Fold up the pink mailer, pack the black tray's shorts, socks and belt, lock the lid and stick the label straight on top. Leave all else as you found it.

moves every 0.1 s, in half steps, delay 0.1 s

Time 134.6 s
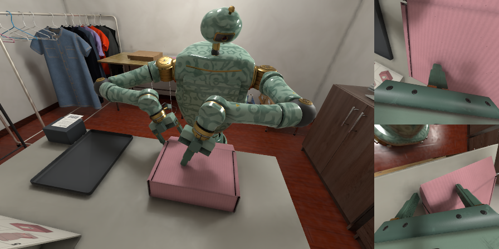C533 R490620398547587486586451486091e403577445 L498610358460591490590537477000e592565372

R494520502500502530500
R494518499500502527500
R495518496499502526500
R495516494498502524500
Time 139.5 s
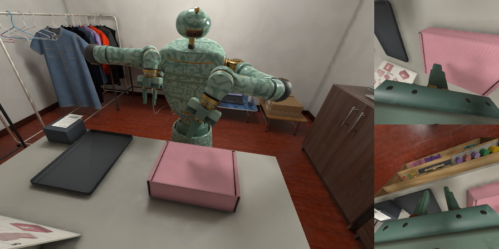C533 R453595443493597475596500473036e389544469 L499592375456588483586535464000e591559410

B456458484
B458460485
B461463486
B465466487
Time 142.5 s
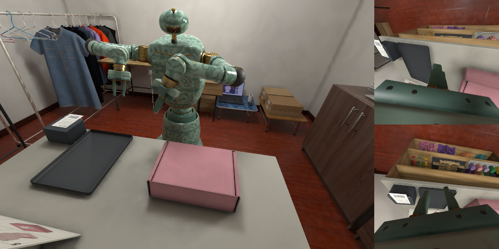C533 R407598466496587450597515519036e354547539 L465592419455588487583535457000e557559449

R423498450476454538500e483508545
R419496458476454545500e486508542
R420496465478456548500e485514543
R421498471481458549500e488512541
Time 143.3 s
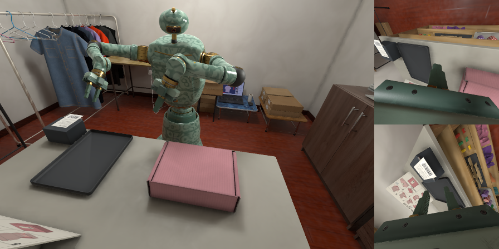C533 R375598452488565425541572555036e349551556 L465592419455588487583535457000e557559449

R459500498493478535500
R470498500495484526500
R478502501497490520500
R487500499498494511500
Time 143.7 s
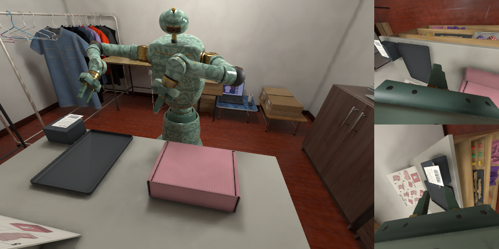C533 R368598451485559420517581556036e348553561 L465592419455588487583535457000e557559449

hold
hold
R500502500498500501500
R498514494487500502500
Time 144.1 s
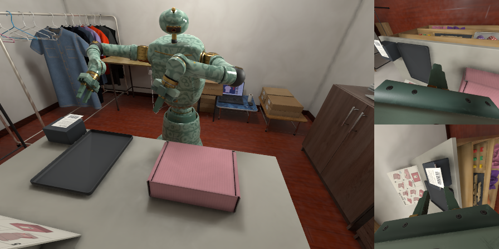C533 R366598451484557420511582556036e348553562 L465592419455588487583535457000e557559449

R493528488475500503500
R492536486469500505500
R492536486468500507500
R493532483468500507500
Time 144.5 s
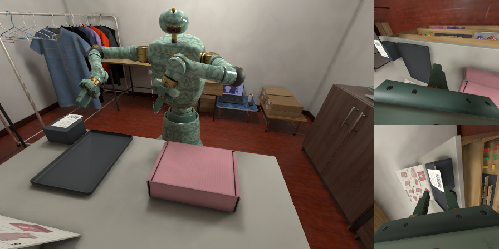C533 R364604449483542411508591542036e348559562 L465592419455588487583535457000e557559449

R493530480468498507500
R494526475466498505500
R495522469469500505500e509546471
R494514465481500504500
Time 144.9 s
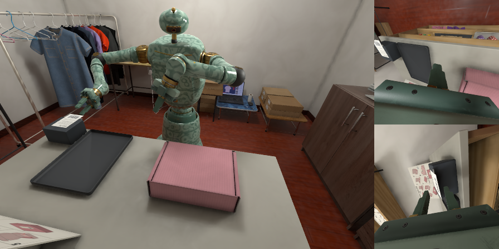C533 R363611444482520404504598520036e349570560 L465592419455588487583535457000e557559449

R496506464
R495500474
R497500485
R500500493
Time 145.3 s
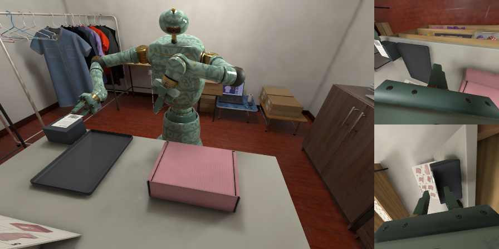C533 R361613437482514403502599514036e350575553 L465592419455588487583535457000e557559448

hold
R501498502
R501498502500500500464
hold
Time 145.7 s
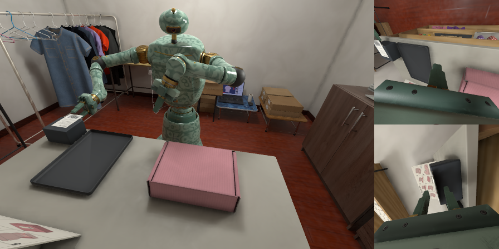C533 R361613436482514403502599514036e350575552 L465592419455588487583535457000e557559448

hold
hold
hold
hold
R500504503
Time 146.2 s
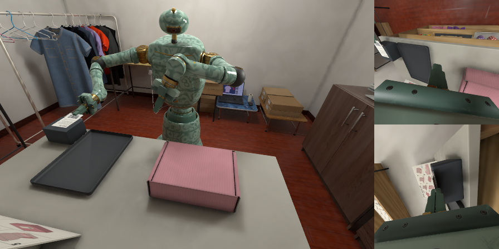C533 R361612436482513403502599513000e350575552 L465592419455588487583535457000e557559448

R500494503
R501482504
R502466506500500500500
R502456509500500500500
R502446509504500499500
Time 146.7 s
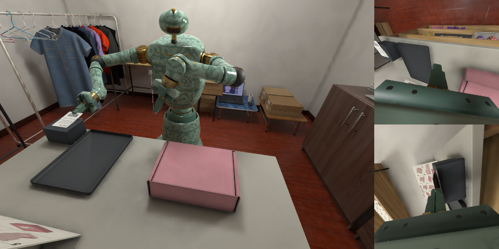C533 R361609437482514403503599514000e350573553 L465592419455588487583535457000e557559448

R504436512507500500500
R513420518506502498500e493450518
R530414520504504499500
R564438513503506500500
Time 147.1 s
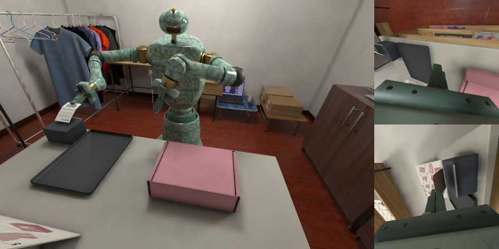C533 R363596439481518403504598517000e348565557 L465592419455588487583535457000e557559448

R593472501504506499500
R607492493503506498500
R610498491502506499500e525502412
R610498491502506499500
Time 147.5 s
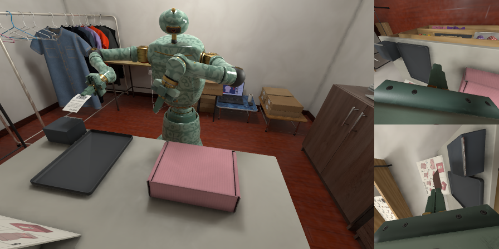C533 R380588440477521405505598520000e350562549 L465592419455588487583535457000e557559448

R610498491504506499500
R610500491504506499500
R608500492503506500500e564518401
R608498492502508499500e573520404
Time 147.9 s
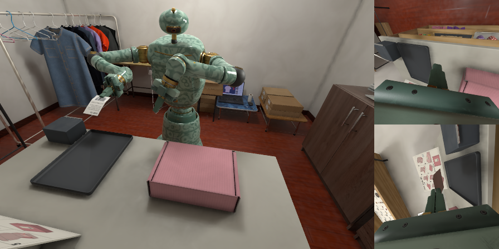C533 R403588437473523407507597522000e358565529 L465592419455588487583535457000e557559449

R608498492502508499500e582526410
R610498494504506499500e590532416
R608498492504506499500e600534424
R608498492503506500500e603534434
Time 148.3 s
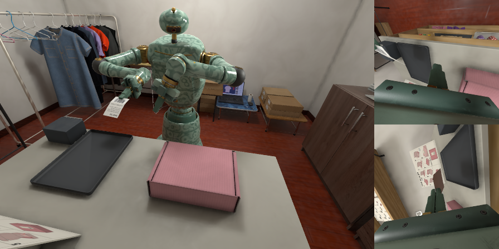C533 R426588435469526409509597524000e375570509 L465592419455588487583535457000e557559449

R602498494502506499500e602532447
R565498497
R524498499
hold
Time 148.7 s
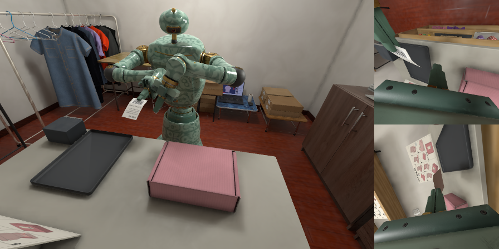C533 R446587433465528410510596526000e394576498 L465592419455588487583535457000e557559448

hold
hold
B501501501
B503503501
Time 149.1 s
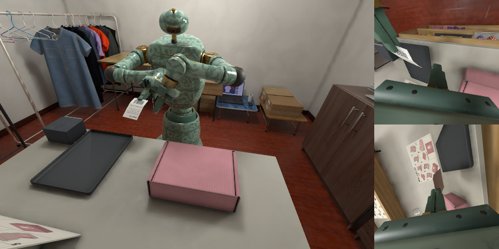C533 R446587433466528410510596526000e394576498 L465592419455588487583535457000e557559449

B505506502
R500500500 B506508504
B508510505
B510512506
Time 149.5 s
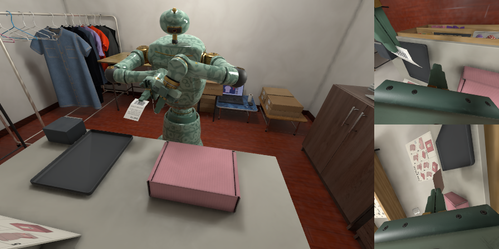C533 R447587431466528410510596526000e396576495 L467592417455588486583535457000e560559447

B512514507
B514516508
B515518508
B516519509
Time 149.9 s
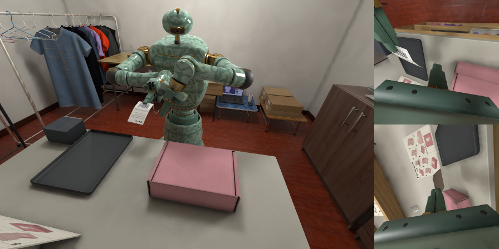C533 R455587423468528409510596526000e401576486 L475592409456588485584535459000e566559441

B517520510
B518522511
B519523511
B520524511
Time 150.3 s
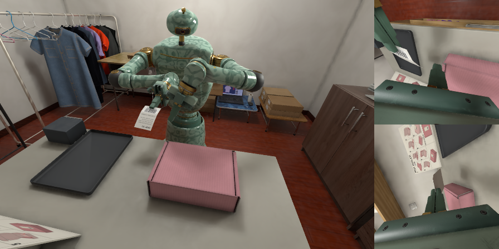C533 R464588412471528408509596526000e409576474 L485592399456588484585535461000e575559434

B520524512
B520524512
B520524512
B521525512
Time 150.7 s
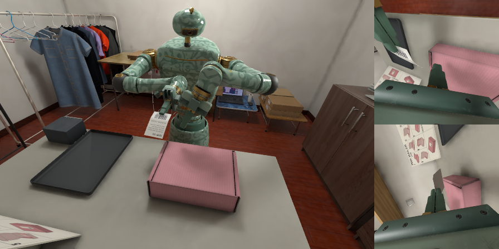C533 R477588400474528408508596526000e419576460 L498592387457588483586535464000e587559425

B520525512
B520524511
B519523511
B518521511
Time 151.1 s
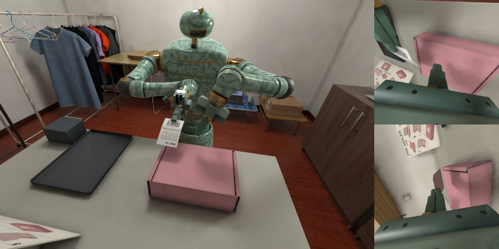C533 R490588388477528407507596527000e430576445 L511592376457588481588536467000e599559417

B517520510
B516519509
B515518509
B514516508
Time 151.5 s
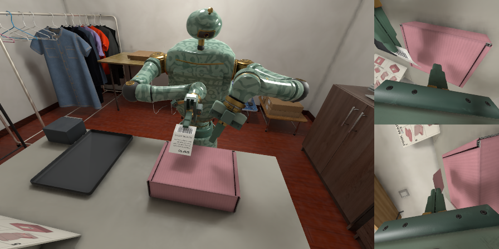C533 R501588378480528406506596527000e440576434 L522592366458588480588535470000e609559410

B512515507
B510513506
B508510505
B507508504
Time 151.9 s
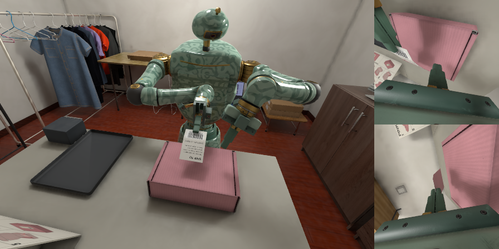C533 R509588371482528406506596527000e447576425 L531592360458588479589536472000e617559405

B505505503
B503503501
hold
hold
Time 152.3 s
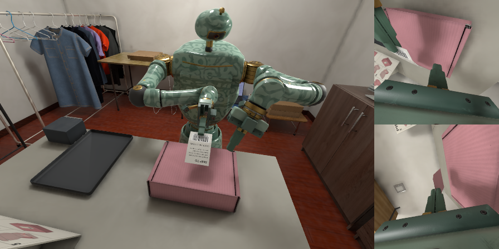C533 R513588368483528405505596527000e450576422 L535592357458588479589536473000e620559403

hold
hold
R500520500503500500500 L473504490
R500542500507500500500 L447508479
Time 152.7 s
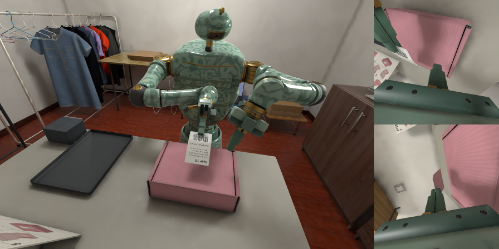C533 R513588368483528405505596527000e450576422 L534592357458588479589535473000e619559403

R497554500509500498500 L434512471
R497554500509500498500 L434512471
R497552500509500498500e498510504 L437512475
R497550500509500498500e500508503 L439516475
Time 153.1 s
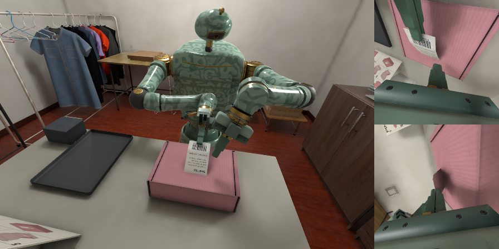C533 R512599368483534407506594533000e450580423 L520595352458589479589535472000e607560399

R500536500e500506503 L445530479498500501500
R500522500504500499500 L453544483
R501508502 L466556490
L479562498
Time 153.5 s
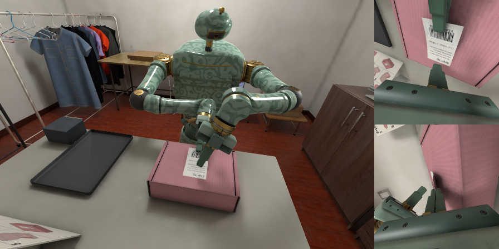C533 R512606367483537409507593537000e450581424 L509602347458588479589536472000e594563397

L488550501
L496530501
L498518501500502500500
R501500502
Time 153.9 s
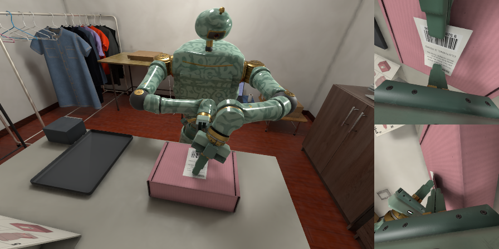C533 R512606367483538409507593537000e449581424 L507610347458588478589536472000e592568397

hold
hold
R501494502500500500514 L498510501
R501490504 L498508501
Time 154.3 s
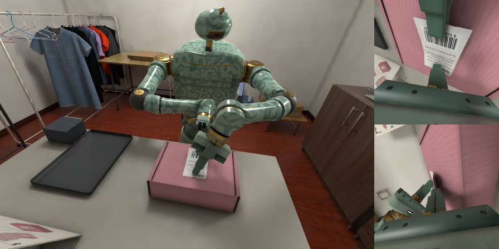C533 R512606367483538409507593537002e450582424 L507610347457588479589536471000e592568397

R502488516
R505490526 L498506501
R506488538
R503482548502500499500 L498504501500500500500
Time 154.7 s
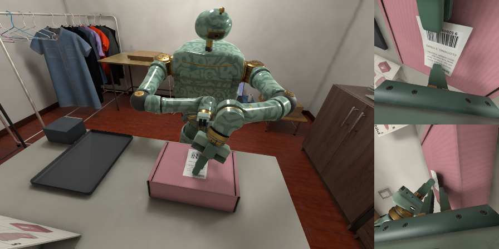C533 R513605370483538409507593537014e450583424 L507610347458588479589536471000e592568397

R481470559510500497500e489532513 L499490506
R453460564520500497540e473536520 L501476514
R426458552525500497540e451522524 L505478534
R412462535525500497540e421468518 L508490551
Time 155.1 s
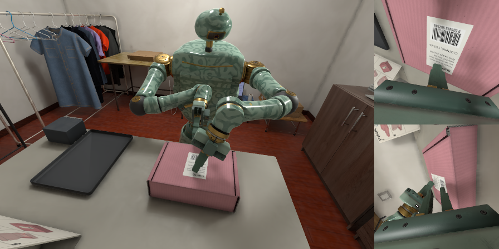C533 R507598384484547413508588546034e447590427 L507607349458588479589536471000e593567397

R402466522525502497510e397418516 L508514544
R397468516526502495500e389404527 L505528524
R395470515526502495500e394428545 L503524510
R397470516526502495500e407456556 L501506504
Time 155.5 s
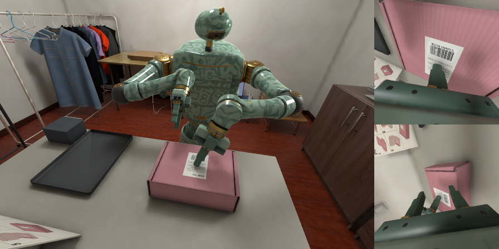C533 R487591389486562423511578561060e428578432 L509610356457588478589536471000e598568398

R397470516528502497500e419472562 L500492507
R406472514526500495500 L502478516
R440480509516500498500 L504476536
R479492505 L508490551
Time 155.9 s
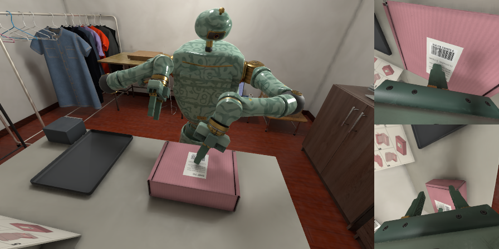C533 R467585392489576436514565575060e410571445 L509607359458588479589536471000e599567398

L510514540
L504530522
L500522510
L501508504
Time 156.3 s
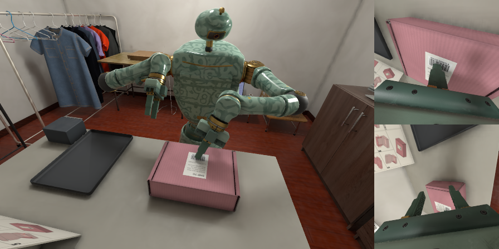C533 R466585392488577437514564575060e409570447 L510610366458588478589536471000e603568398

hold
hold
hold
L506468505501498494500
L516432508501498492540
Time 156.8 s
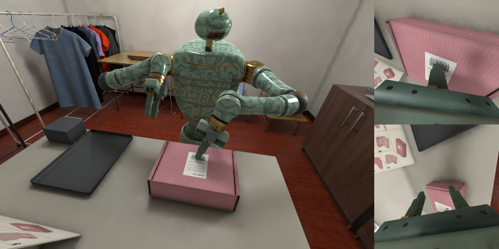C533 R466585392488576437514564575060e409570447 L511609366458588478589536472000e603568399

L543426511498498491540
L572448517498498491540
L589464519498496491540
L591472520498496491540
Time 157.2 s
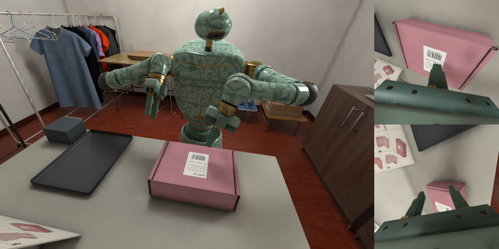C533 R466585392488576437514564575060e409570447 L521596368464590476592530473012e609559400

L591474520500498490533
L594476520500498490500
L594474520500498490500
L595474522500496490500
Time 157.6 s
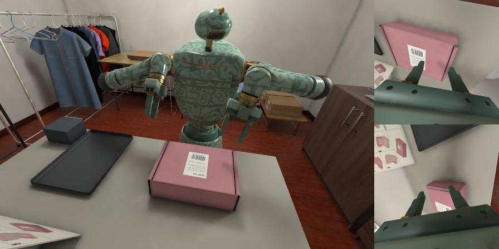C533 R466585392488576437514564575060e409570447 L541591372470592475594523475060e624554406

L594474520500496490500
L587478520498498491500
L557486513
L521494505500500497500
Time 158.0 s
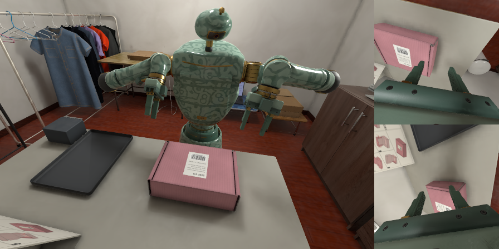C533 R466585392488576437514564575060e409570447 L559586375476593473596517476060e637551415

hold
L500500500
hold
hold
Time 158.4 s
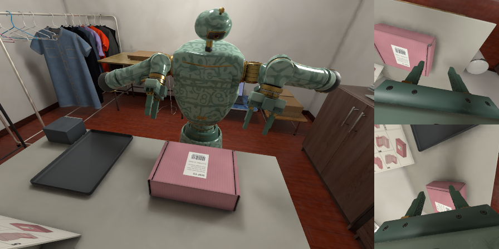C533 R466585392488576437514564575060e409570447 L560586375477594473596517476060e639551417

hold
hold
hold
hold
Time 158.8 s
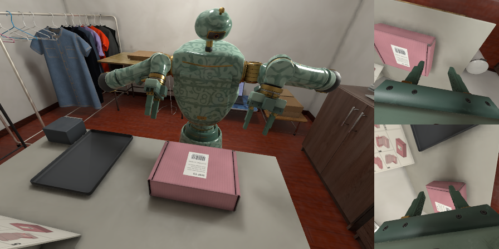C533 R466585392488576437514564575060e409570447 L560586375477594473596517476060e639551417

hold
hold
hold
hold
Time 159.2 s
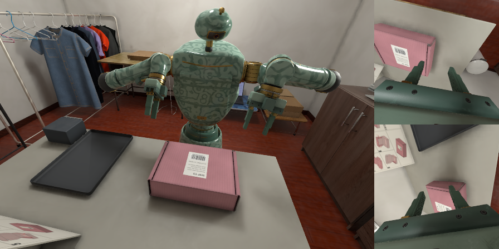C533 R466585392488576437514564575060e409570447 L560586375477594473596517476060e639551417

done
